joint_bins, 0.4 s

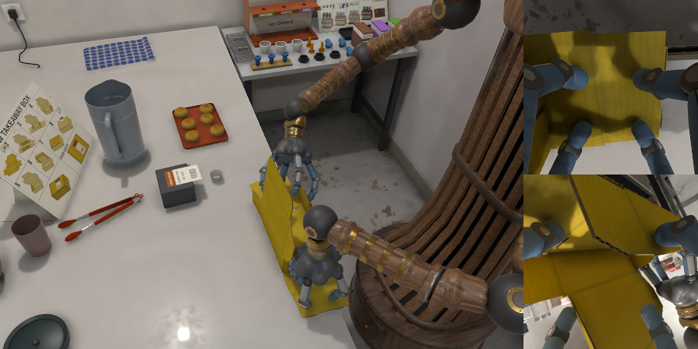R joints 82 48 -110 112 81 -45 -65, 599 -109 831, 31 77 -55, -11 61 79, 123, tips 0 -75 179, 73 0 180, 0 67 180, -74 0 179. L joints 51 62 -101 102 61 -89 7, 612 210 774, -5 2 -100, -67 74 5, 73, tips 0 45 179, 45 0 179, -1 -47 179, -48 1 180. Torso joints 347. Base. Camera 919 798 1836, -18 -70 -69, -97 25 0

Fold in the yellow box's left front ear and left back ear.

127 128 129 128 128 128 128 204 128 125 128 128 128 129 128 129 128 120 128 127 128 128 128 128 128 128 128 112 128 128 128 128 128 128 129 130 128 130 128 127 128 128 128 128
